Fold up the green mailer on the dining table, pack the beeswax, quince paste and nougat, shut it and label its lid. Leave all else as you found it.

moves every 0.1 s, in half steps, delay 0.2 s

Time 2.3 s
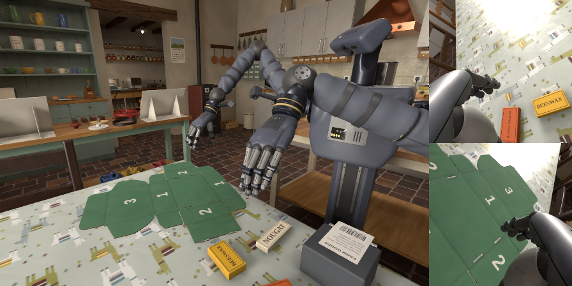C518 R488572474500600500428500430096t515488623i521606624m504606625r487607622l472604602e553474529 L525553355500600500572500570096t515512623i521394624m504394625r487393622l472396602e612533341

hold
R500494500 L500494500
R500482500e500484500 L500482500e500484500
R500466500e498466499 L500466500e500466500
R502454501e500454500 L502454501e500454500
R502446501e506452502 L502446501e500450500
R500448500e506454502 L500448500e500452500
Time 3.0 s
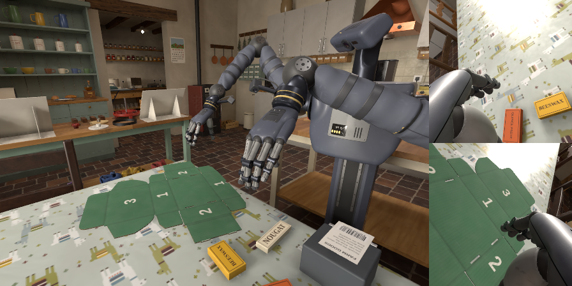C518 R488568474500600500428500430096t515488623i521606624m504606625r487607622l472604602e554470529 L524549355500600500572500570096t515512623i521394624m504394625r487393622l472396602e612529341

R500454500e502458501 L500454500e500456500
R500462500e498460499 L500462500e500460500
R501460498e498458499 L500460500e500460500
R501458498e498458499 L500458500e500458500
R500462500e496458499 L502462501e501462498
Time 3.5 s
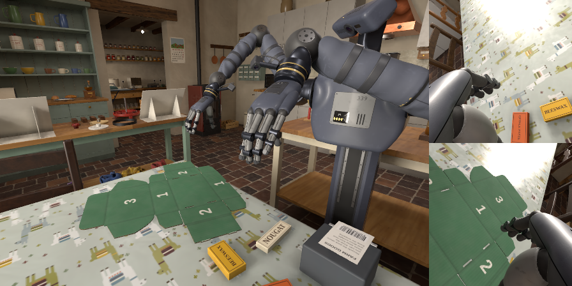C518 R488554474500600500428500430096t515488623i521606624m504606625r487607622l472604602e555458529 L525535355500600500572500570096t515512623i521394624m504394625r487393622l472396602e611517341

R502476501e492466498 L502476501e502472499
R500492500
R500500500
hold
hold
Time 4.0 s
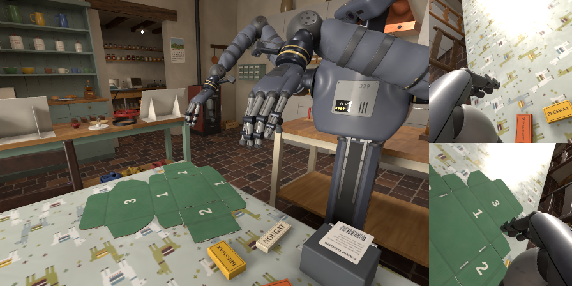C518 R488548474500600500428500430096t515488623i521606624m504606625r487607622l472604602e553449529 L525529355500600500572500570096t515512623i521394624m504394625r487393622l472396602e612509341

hold
B500500499
B500500494
B500500487
B500500478
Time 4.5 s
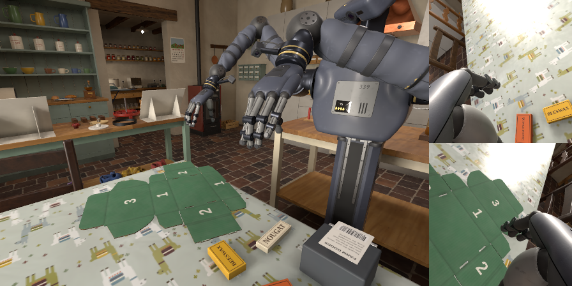C518 R488548474500600500428500430096t515488623i521606624m504606625r487607622l472604602e553450529 L525529355500600500572500570096t515512623i521394624m504394625r487393622l472396602e612509341

B500500470
L499500502 B500500462
R501500502 L498500501 B500500455
R501500502 B500500449
L499498502 B500500443
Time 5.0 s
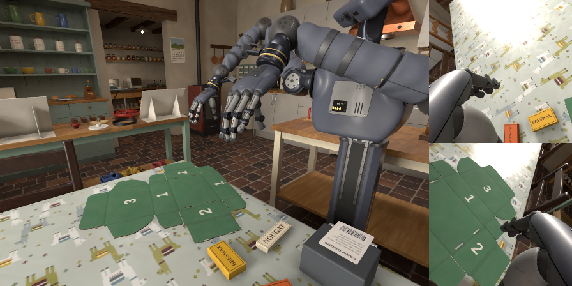C518 R491548490500600500421500438096t515488623i521606624m504606625r487607622l472604602e560450536 L515529367500600500579500562096t515512623i521394624m504394625r487393622l472396602e602509344

B500500437
R499498502 B500500431
B500500427
R501500502 L501500502 B500500424
B500500421
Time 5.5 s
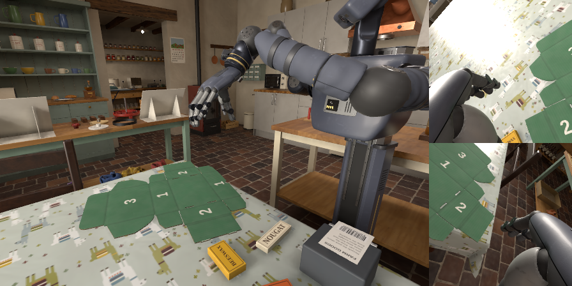C518 R502548523500600500409500458096t515488623i521606624m504606625r487607622l472604602e580450551 L498529398500600500591500542096t515512623i521394624m504394625r487393622l472396602e578509355

B500500418
L500498500 B500500416
B500500415
B500500414
B500500415
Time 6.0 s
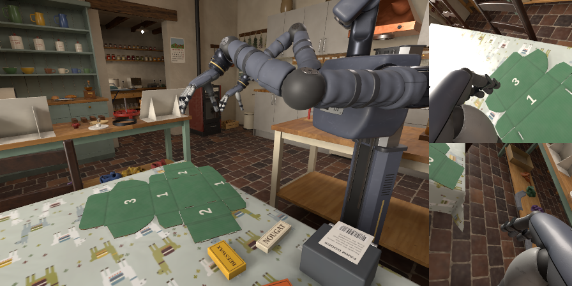C518 R529548561500600500401500487096t515488623i521606624m504606625r487607622l472604602e611450565 L487529443500600500599500513096t515512623i521394624m504394625r487393622l472396602e551509377

B500500417
B500500420
B500500422
B500500426
B500500431
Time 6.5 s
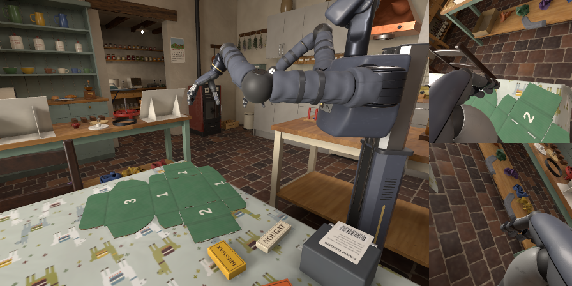C518 R566548590500600500402500518096t515488623i521606624m504606625r487607622l472604602e646450568 L490529490500600500598500483096t515512623i521394624m504394625r487393622l472396602e531509408

L501500498 B500500436
B500500441
R499498498 B500500447
B500500454
L499500498 B500500462
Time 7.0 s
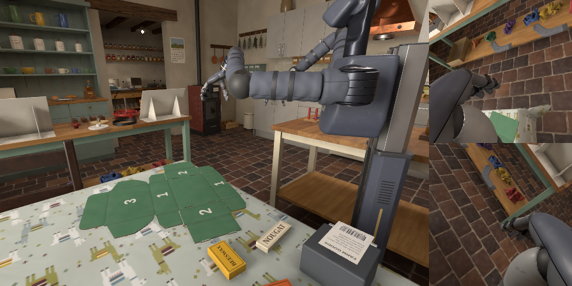C518 R601548603500600500409500541096t515488623i521606624m504606625r487607622l472604602e674450563 L503529525500600500591500459096t515512623i521394624m504394625r487393622l472396602e523509437

R498500499 B500500469
B500500477
L499500498 B500500484
R496498499
L499500498 B505500498
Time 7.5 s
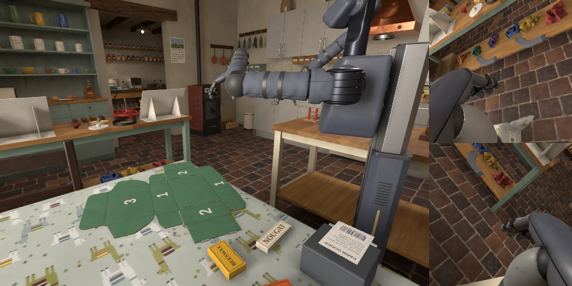C518 R619548607500600500414500552096t515488623i521606624m504606625r487607622l472604602e688450558 L513529541500600500586500449096t515512623i521394624m504394625r487393622l472396602e521509453

B516500501
B530500500
R493504504 B543500501
B552500500
B559500500
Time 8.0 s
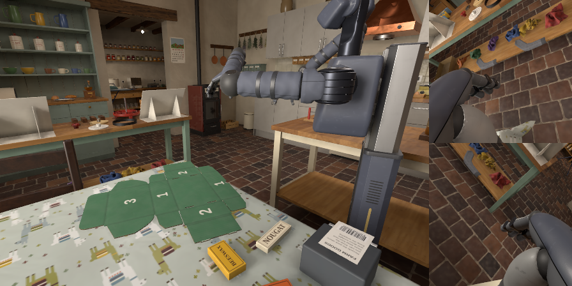C518 R613547611499600500415499552096t515488623i521606624m504606625r487607622l472604602e683450560 L507528546499600500585501448096t515512623i521394624m504394625r487393622l472396602e516509457

B561500500
L501498498 B560500501
B555500501
B547500500
B535500500
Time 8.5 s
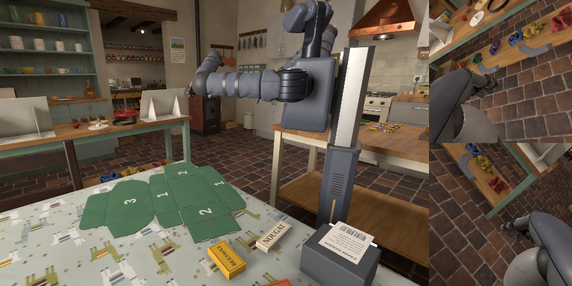C518 R585548628500600500415500552096t515488623i521606624m504606625r487607622l472604602e657450576 L479529562500600500585500448096t515512623i521394624m504394625r487393622l472396602e490509473

B521500500
B508500501
B500500506
B499500516
B499500528
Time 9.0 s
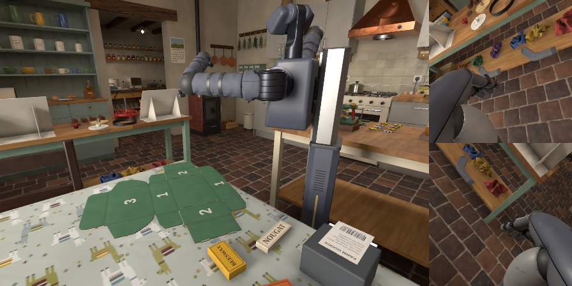C518 R573548635500600500415500552096t515488623i521606624m504606625r487607622l472604602e643450585 L467529569500600500586500448096t515512623i521394624m504394625r487393622l472396602e476509481

R494502500 B500500538
L492504498 B500500547
R497498497 B501500555
L501498496 B500500563
B500500569
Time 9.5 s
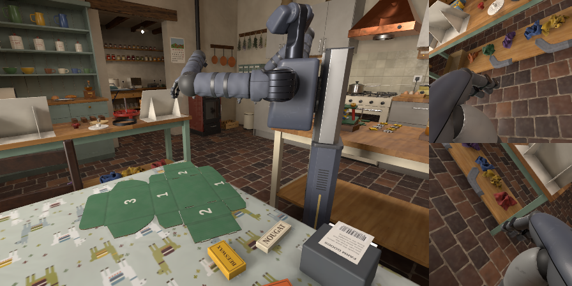C518 R558548632500600500409500542096t515488623i521606624m504606625r487607622l472604602e632450589 L459529555500600500591500458096t515512623i521394624m504394625r487393622l472396602e477509468

L499500498 B500500574
B500500578
L501500498 B500500581
R501500498 B500500582
B500500581
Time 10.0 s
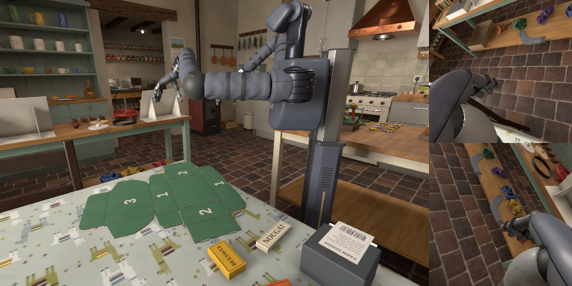C518 R516548615500600500401500515096t515488623i521606624m504606625r487607622l472604602e603449595 L444529513500600500599500485096t515512623i521394624m504394625r487393622l472396602e485509438

B500500579
B500500577
B500500573
B500500567
B500500559
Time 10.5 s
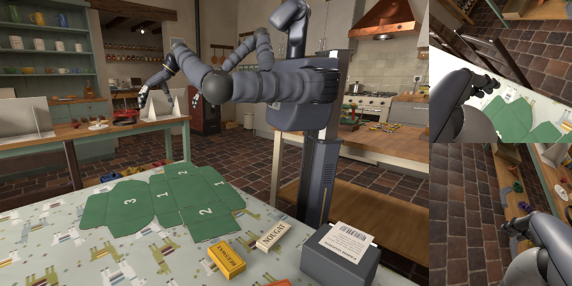C518 R481548586500600500401500485096t515488623i521606624m504606625r487607622l472604602e569449593 L442529467500600500599500515096t515512623i521394624m504394625r487393622l472396602e503509408

B500500551
R501500502 B500500543
B500500534
R501500502 L499498502 B500500524
L499498504 B500500513
